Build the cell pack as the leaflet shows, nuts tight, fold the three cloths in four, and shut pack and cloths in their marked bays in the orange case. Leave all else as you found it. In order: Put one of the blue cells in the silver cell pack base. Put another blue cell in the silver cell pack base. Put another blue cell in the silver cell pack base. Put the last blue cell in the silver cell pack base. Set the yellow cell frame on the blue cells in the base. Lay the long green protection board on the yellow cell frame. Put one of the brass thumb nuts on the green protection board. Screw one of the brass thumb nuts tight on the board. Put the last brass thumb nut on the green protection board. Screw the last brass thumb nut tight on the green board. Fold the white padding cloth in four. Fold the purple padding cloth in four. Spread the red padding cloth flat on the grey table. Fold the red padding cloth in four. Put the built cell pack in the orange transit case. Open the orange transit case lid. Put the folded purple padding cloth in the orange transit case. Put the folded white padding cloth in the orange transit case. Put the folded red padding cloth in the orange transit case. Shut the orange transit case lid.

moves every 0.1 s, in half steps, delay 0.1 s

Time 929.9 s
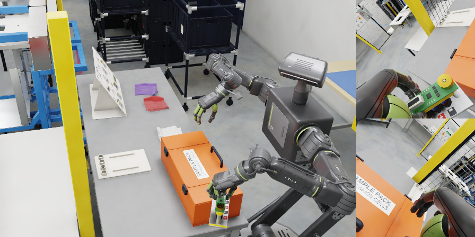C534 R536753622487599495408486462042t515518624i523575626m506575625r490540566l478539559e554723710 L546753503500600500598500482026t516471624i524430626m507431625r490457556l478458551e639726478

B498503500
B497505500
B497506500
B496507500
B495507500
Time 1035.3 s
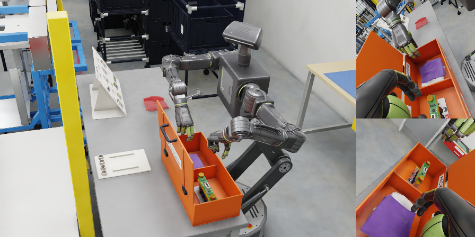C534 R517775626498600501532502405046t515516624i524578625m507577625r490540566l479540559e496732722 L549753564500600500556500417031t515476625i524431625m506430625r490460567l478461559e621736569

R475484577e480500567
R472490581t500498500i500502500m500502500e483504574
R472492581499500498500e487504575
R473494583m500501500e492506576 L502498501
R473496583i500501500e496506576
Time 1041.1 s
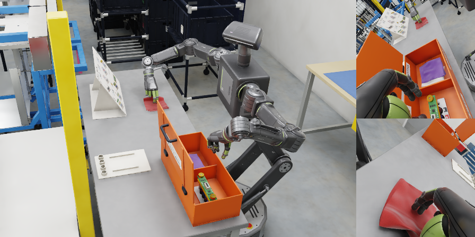C534 R471813767501600495528495404055t515511624i524582625m507582625r490540566l479540559e527747817 L549753564500600500556500417031t515476625i524431625m506430625r490460567l478461559e620736569

R500508500
R500506500
R500504500
R502506501
Rt501501500
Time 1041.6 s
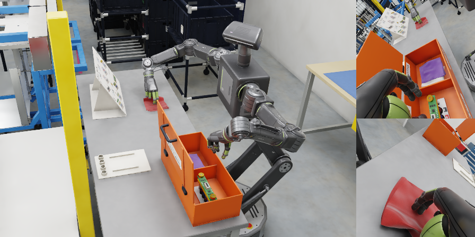C534 R471814766501600495528495404056t515511624i524582625m507582625r490540566l479540559e526748816 L549753564500600500556500417031t515476625i524431625m506430625r490460567l478461559e620736569

R501506502m499501500
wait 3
Rt501501500
hold
hold
R502506501502500499500t501499500i500503500m500503500
R502506499504500501500
Rt501501500i500501500m501501501
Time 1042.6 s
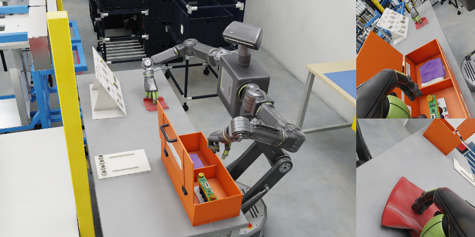C534 R471815766501600497528497404056t515511624i524582625m506582625r490540566l479540559e526748816 L549753564500600500556500417031t515476625i524431625m506430625r490460567l478461559e620736569

Rt500501500
Rt500504500i500498500
R501508502t500510500i500495500m500496500r500501499l500500499
Rt500503500i500498500m500499500r500501500l500499500
Rt500509499i500495500m500495499r500500499l500500499
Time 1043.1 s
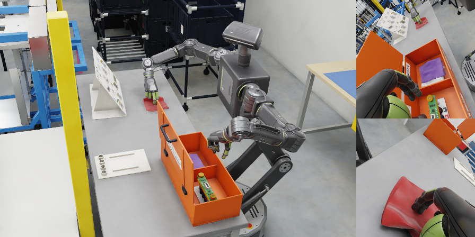C534 R471815766500600497528497404052t516514624i524582625m507582625r490540566l479540559e526748816 L549753564500600500556500417031t515476625i524431625m506430625r490460567l478461559e620736569

Rt501516497i499490499m500491498r500500497l500500497
Rt501520496i499488499m499489498l501500497
R502506506i499489499m499491499r500500497l501501497
R502506506t500506499i500492499m500494500r500500497l501501498
R501508504t500500501i500496500m500497501r500500498l500500499
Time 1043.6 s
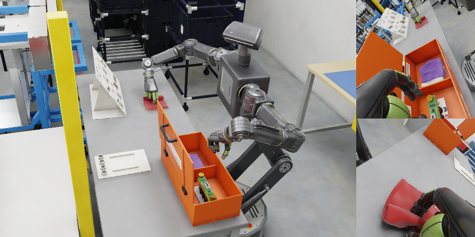C534 R471815766501600497528497404022t516534621i523572624m506571623r490540562l479539556e526748816 L549753564500600500556500417031t515476625i524431625m506430625r490460567l478461559e620736569

Rt499493503i500501501m500502502r500500501l501500501
Rt499486503i501505501m500506502l500500503
Rt499486502i501506501m500507501r500500502l500500503
Ri501506501m500507501r500500502l499500503
Rt500494501i501506502m500506502r500500502l500500502
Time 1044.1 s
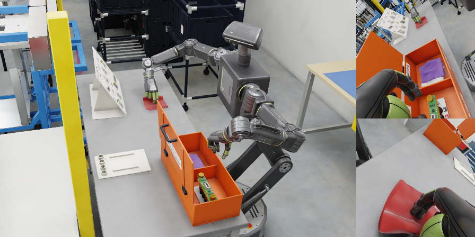C534 R471815766500600497528497404031t515524624i523571624m506571624r490540562l479540557e526748816 L549753564500600500556500417031t515476625i524431625m506430625r490460567l478461559e620736569

Rt500495501i501506502m501505502r500500502
Rr500500502l500499501
R501508504t500501500i500501500m500500501
Rt500503500
R502508501t500505499i500498500m500499500
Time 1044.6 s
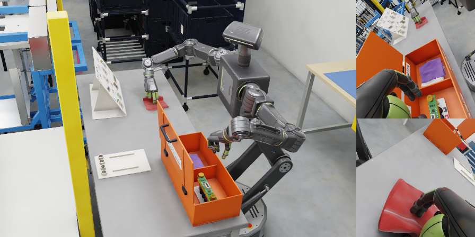C534 R471814766500600497528497404041t515518625i524574626m507575625r490540565l478539560e526748816 L549753564500600500556500417031t515476625i524431625m506430625r490460567l478461559e620736569

Rt500511498i500495499m500496499r500500499l501500498
Rt501518496i499491498m500493498r500500497
R501506504t502520495i499489498m500491497l501501497
Rt501515496i499490499m500492498r500500497
R501506504t501510497i499492499m500493499r500500497l501500497
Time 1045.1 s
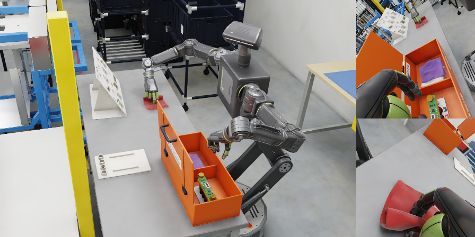C534 R471815766501600497528497404016t516535621i523566624m506567623r490540563l479539558e526748816 L549753564500600500556500417031t515476625i524431625m506430625r490460567l478461559e620737569

Rt500501501i500496500m500497501l500500498
R501508504t499496502i500499500m500500501r500500497l500500498
Rt499495503i501500501r500500497l500500498
Rt499495502m500501501l500501498
Rt500496501l500500499
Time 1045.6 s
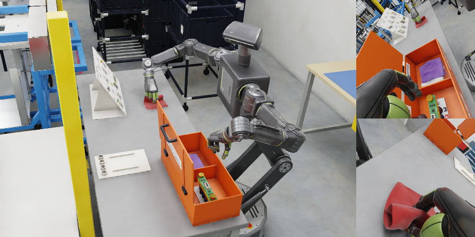C534 R471815766500600497528497404007t516539621i523561623m506562623r491540559l479540554e526748816 L549753564500600500556500417031t515476625i524431625m506430625r490460567l478461559e620736569

Rt500494501i500503501m500503501r500500502l500500502
Rt499491502i500506502m500504502r499500506l500499503
R502508506t499491502i501507502m500505502
Rt499492502i501507502m500505502l500500502
R501508504i501507502m500505502r500500502l500500502
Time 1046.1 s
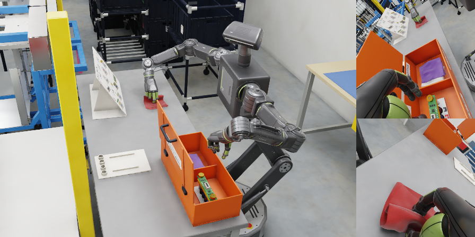C534 R471815766500600497528497404019t515529624i523562624m506564624r490540563l478539556e526748816 L549753564500600500556500417031t515476625i524431625m506430625r490460567l478461559e620736569

Rt500498500i501508501r500500502
R501508502i501508501m500504501l500500502
Rt500501499i501505501m500502501
R502506501t501503500l501500502
Rt501511498i500498500m500496499r500501499l501500500
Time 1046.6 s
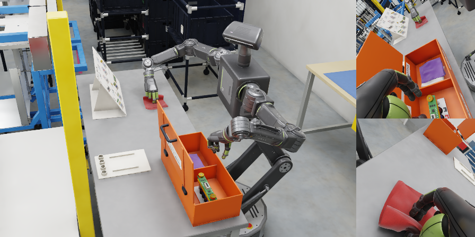C534 R471815766500600497528497404026t515526624i524567625m506567625r490540566l478539558e526748816 L549753564500600500556500417031t515476625i524431625m506430625r490460567l478461559e620736569

Rt502518496i499493499m500493498r500500497l501500497
Rt502520494i499491498m500491497l501500497
Rt501511496i499494498r500500497
R501508504t500507498i500495499m500495499r500500497l501501498
Rt499501500i500497500m500498500l500500498
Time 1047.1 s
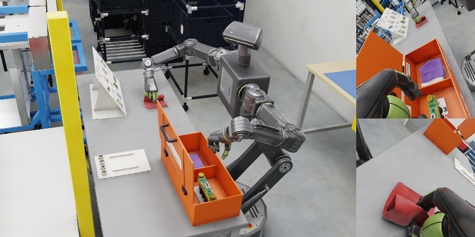C534 R471815766500600497528497404002t517543621i523561624m506560623r490540563l479539556e526748816 L549753564500600500556500417031t515476625i524431625m506430625r490460567l478461559e620736569

Rt499499501i500499501m500499501r500500497l500500498
Rt499498501r500501497l500500498
Ri500499500l500501498
R499508504t500498501r500501498
Rt500504499i500497499m500498499r500502499
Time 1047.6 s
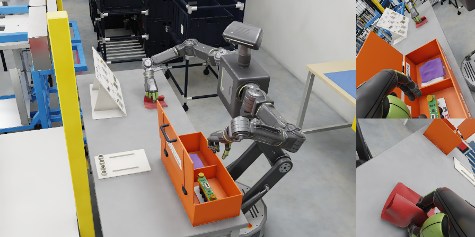C534 R471815766500600497528497404005t516540622i523560624m506559624r490541558l479540553e526748816 L549753564500600500556500417031t515476625i524431625m506430625r490460567l478461559e620736569

Rt501512496i499494498m499494498l500501500
Rt501515494i499493497m499493497r500501499l500501499
Ri499493498r499501499
Ri499493498
Rr500501499
Rm500493498l500500499
Rt502513495i499493498
hold
Rt502514494i499492498m500493497
hold
hold
Rt501515494m499493497
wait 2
R501502502
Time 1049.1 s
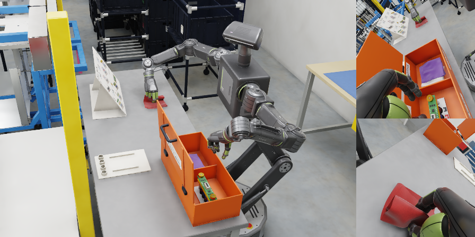C534 R471815766500600497528497404001t516541622i523558624m506557624r490543556l478542551e526748816 L549753564500600500556500417031t515476625i524431625m506430625r490460567l478461559e620736569

Rm500492497
R501496502i499492497
R502488499
R503478497
R503472495t502516494
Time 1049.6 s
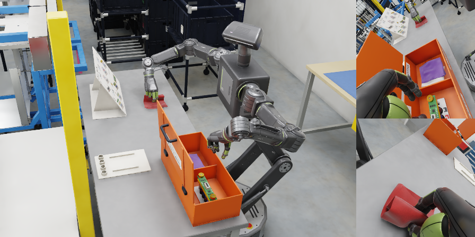C534 R471813766501600498528498404001t516541622i523557624m506557624r490543556l478542551e527747817 L549753564500600500556500417031t515476625i524431625m506430625r490460567l478461559e620737569

R503472495
R503472497
R501476498i499492497
R501480498
R501486498m499492496
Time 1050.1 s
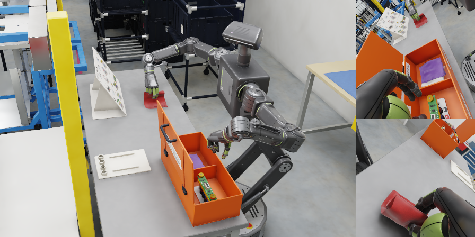C534 R471806764500600498528498404001t516541623i523557624m506557624r490543556l478542551e527746817 L549753564500600500556500417031t515476625i524431625m506430625r490460567l478461559e620736569

R501490498
hold
hold
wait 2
R501494502
R502486499
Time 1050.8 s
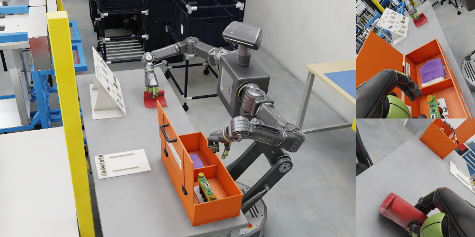C534 R472804764501600498528498404001t516541623i523557624m505557624r490543556l478542551e528745818 L549753564500600500556500417031t515476625i524431625m506430625r490460567l478461559e620736569

R501472498
R503462495
R503454495502500499500
R503446495
R502444493
